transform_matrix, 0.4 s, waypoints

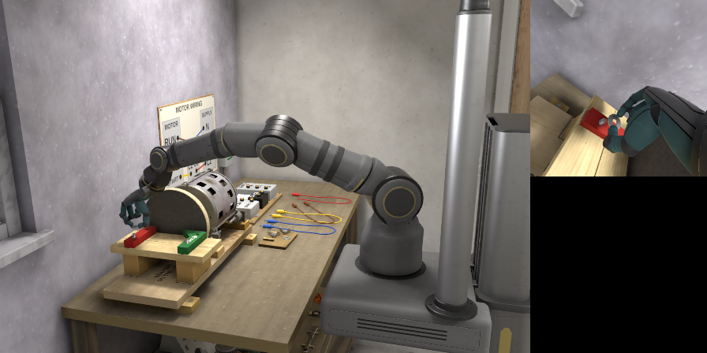R 697 -10 161, 0 0 -100, 98 -17 0, 10, tips 15 23 91, 15 54 92, 6 37 54. Base. Camera -3 1042 612, 30 -92 -26, -95 -31 -2
matrix: 0.174 0.985 0.000 0.697 0.985 -0.174 0.002 -0.010 0.002 -0.001 -1.000 0.161; gripper: 0.010; thumb: 0.015 0.023 0.091; index: 0.015 0.054 0.092; middle: 0.006 0.037 0.054
base: 0.000 0.000 0.000

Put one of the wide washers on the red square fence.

matrix: 0.174 0.985 -0.001 0.699 0.985 -0.174 0.002 -0.003 0.002 -0.001 -1.000 0.149; gripper: 0.000; thumb: 0.014 0.025 0.089; index: 0.016 0.049 0.090
